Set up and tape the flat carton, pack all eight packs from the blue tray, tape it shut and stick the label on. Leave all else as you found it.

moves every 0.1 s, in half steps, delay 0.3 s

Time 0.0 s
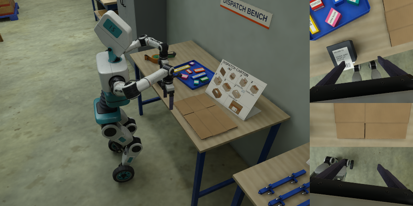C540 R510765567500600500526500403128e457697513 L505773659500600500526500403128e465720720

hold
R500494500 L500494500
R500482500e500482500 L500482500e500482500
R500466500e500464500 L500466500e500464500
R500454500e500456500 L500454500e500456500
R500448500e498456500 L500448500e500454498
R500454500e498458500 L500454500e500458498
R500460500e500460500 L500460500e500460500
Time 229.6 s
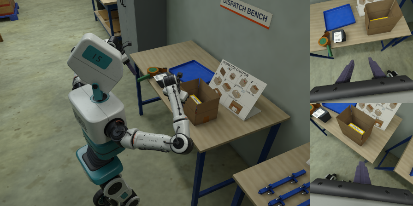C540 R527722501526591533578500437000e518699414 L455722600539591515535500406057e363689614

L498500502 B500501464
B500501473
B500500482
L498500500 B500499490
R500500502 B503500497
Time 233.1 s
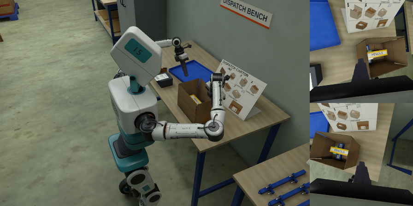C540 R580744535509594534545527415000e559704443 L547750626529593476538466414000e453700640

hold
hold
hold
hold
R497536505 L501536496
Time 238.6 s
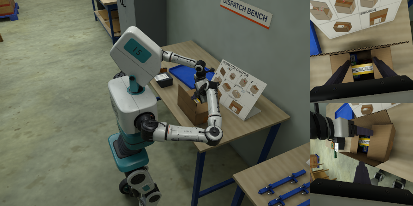C540 R551750560474577559531564430000e561721449 L575774592517598505540498408095e494698614

R506506501
R513506506
R522508509
R528510512
R535512515
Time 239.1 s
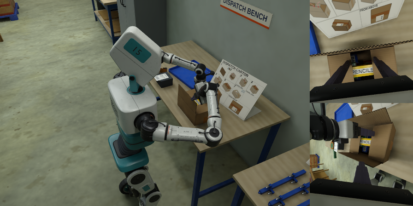C540 R551752560474576559531565430000e561722448 L575778592516598507540500408095e495700614

R541518518
R546526519
R548534521
R546542519
R539548516e499510518
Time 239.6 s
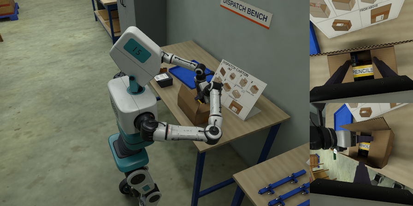C540 R558754563474576559531565430000e561723453 L575778592516598507540500408095e495700614

R526554512
R513560506
R502564500 L498480500
R491562495 L494434499e489464498
R491546495 L494398499e485446494
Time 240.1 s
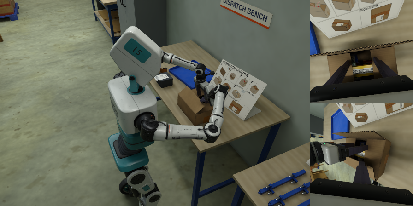C540 R569763568474576560531565431000e561727458 L575778592516598507540500408095e495700614

R494524499 L491384495
R496514499 L498400502501506492485
L510428515503516479500
L523458529505526465460
L534484537505534453460
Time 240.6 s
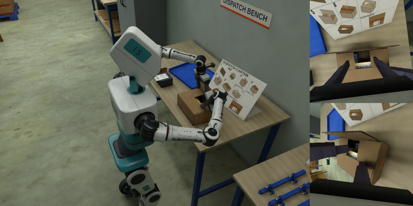C540 R569774568475576560531565430000e560732457 L574759592516598507540500408095e492691613

L539496540506540446460e422526573
L539498540505542442500
L538496536505542441500
L536494537505542441460
L527494530505532455460
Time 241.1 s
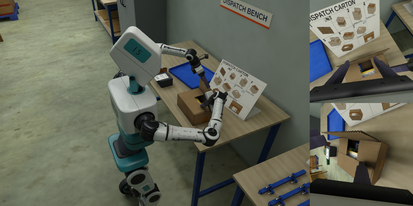C540 R569775568475576560531565430000e560732457 L580748599551586502513495401095e477691627

L513498516502516477460
L505498503499504494460
L502500500500500500460
L500502500500498500468
hold
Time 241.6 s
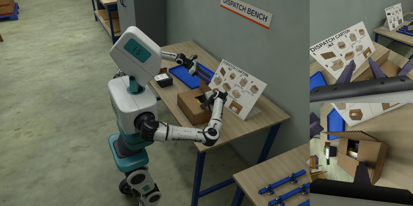C540 R569775568475576560531565430000e560732457 L588747607580557484480500402054e462705639

hold
hold
hold
L498514498500502502500
L495528497500504500500
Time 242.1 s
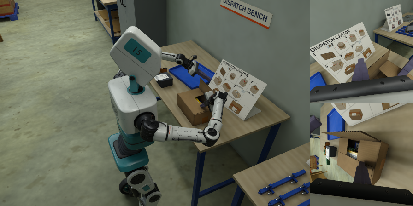C540 R569775568475576560531565430000e560732457 L588747607581557484481500402000e462705639

L495536497500504500500
L493534495
L487518492500502500500
L478508491e485496504
L472506490
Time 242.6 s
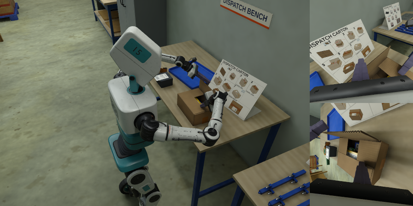C540 R569775568475576560531565430000e560732457 L587753606580557483478500402000e461707639

L468508487
L461512484
L457518483
L456526479
L456532481
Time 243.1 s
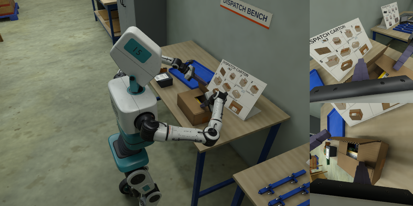C540 R569775568475576560531565430000e560732457 L580755604580557482478501402000e457708641

L459540484
L464544490
L469546497
L476546504
L483546507
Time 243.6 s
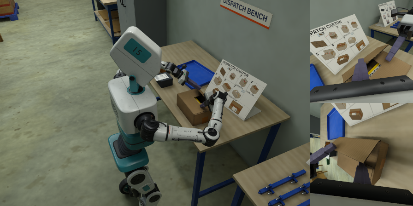C540 R569775568475576560531565431000e560732458 L569762599581556482478501402000e448711643

L487546506e498510500
L489552506
R502502498 L491552506
R507462491 L491550507
R512414484 L495532507
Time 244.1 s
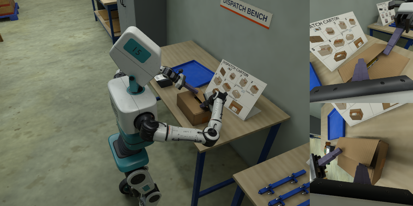C540 R569775567475576560531565431000e560732457 L565769598582554481477501403000e445716643

R513386480 L500464502
R509392480e506444497 L500416500
R506434489e504460501 L500392500
L500396498e491454497
R498500500 L500434498
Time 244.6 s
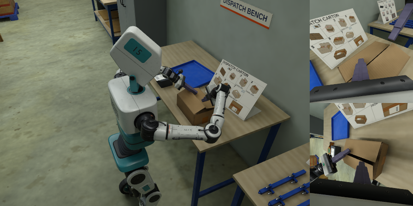C540 R570756564475577559531564430000e561725456 L564768599580557482478500402000e444716644

hold
hold
hold
hold
hold
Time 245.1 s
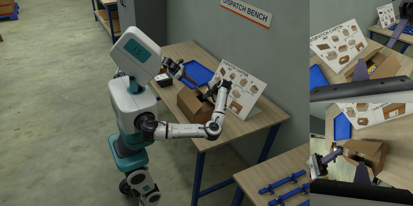C540 R571751563474577559531564430000e561720456 L564750599580558482478500402000e442707643

R501476467494498491500 L483490519483488497510
R502452433489498481500 L462484540467474493509
R501446407486498474500 L445492551456466489500
R501458392483496470500 L438508558449460488512
R505464388483496468500 L437518563445458486500
R504464386483494468500 L437518565445458486507
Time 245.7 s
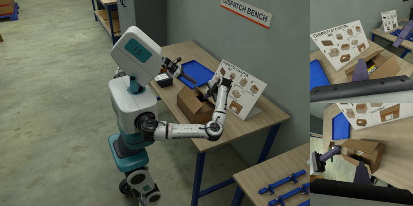C540 R571746556479580556536559428000e561716451 L560748603583553483487488401000e435710644

R504462386481494469500 L435518565446458488500
R504460386481496469500 L435520565446458488504
R504460386481496469500 L435522565446458488500
R504460386481496469500e463476433 L434518567446458488505e424536453
R504460386481496469500 L434518567443458487500e425550447
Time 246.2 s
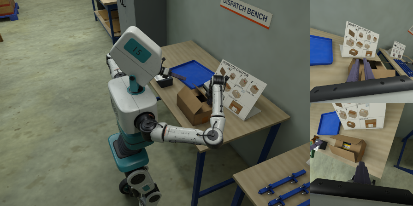C540 R572734525504591542553534422000e557707430 L543752621593536496519441421017e407718638

R503462394481496471500 L434522567443458487504
R504476435489498481500 L432524568446458488500
R502492477495498495500 L432524568446456488504
L432526568446456488500
R500502502498500500500 L432524568447458488505
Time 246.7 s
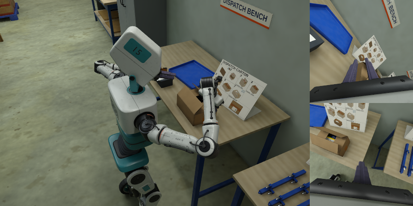C540 R573723494531591528561503421000e546702412 L524758639594528517532409474030e386727625

L429524566447458488500
L429526566446458488504
L429528566446458488500
L429526564447458488505
L427526564447458488500
